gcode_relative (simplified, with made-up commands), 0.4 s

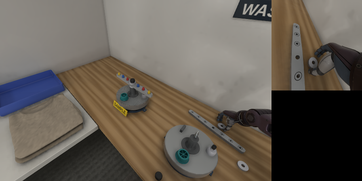R 670 -140 20, 0 0 -100, 91 42 0, 48, tips 13 9 105, 20 70 105, 6 70 106, -8 34 55, -18 33 50. Base. Camera 125 42 543, 66 40 -63, 52 -85 0

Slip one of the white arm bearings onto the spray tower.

G91 G1 X-0.1 Y-0.6 Z-6.7 A0.0 B0.0 C0.0 S24.8
M100 (thumb) 0.0 7.4 0.1
M100 (index) 0.0 -8.5 0.0
M100 (middle) -0.6 -8.0 0.0
